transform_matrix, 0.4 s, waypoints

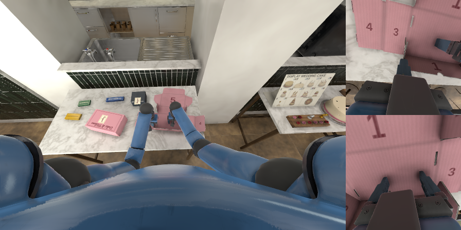R 513 -16 15, 0 0 -100, -2 -100 0, 84. L 458 149 93, 6 0 -100, -8 -100 0, 0. Base. Head 0 60. Camera 91 -1 866, 50 0 -87, 0 -100 0
right matrix: 1.000 -0.024 0.000 0.513 -0.024 -1.000 0.000 -0.016 0.000 0.000 -1.000 0.015; gripper: 0.084
left matrix: 0.995 -0.083 0.055 0.458 -0.083 -0.997 -0.001 0.149 0.055 -0.003 -0.998 0.093; gripper: 0.000
base: 0.000 0.000 0.000
head: 0.001 1.052

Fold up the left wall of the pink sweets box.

right matrix: 1.000 -0.020 -0.005 0.512 -0.020 -1.000 0.000 -0.017 -0.005 0.000 -1.000 -0.002; gripper: 0.085
left matrix: 0.995 -0.084 0.053 0.407 -0.084 -0.996 -0.001 0.154 0.053 -0.003 -0.999 0.098
head: -0.002 1.051
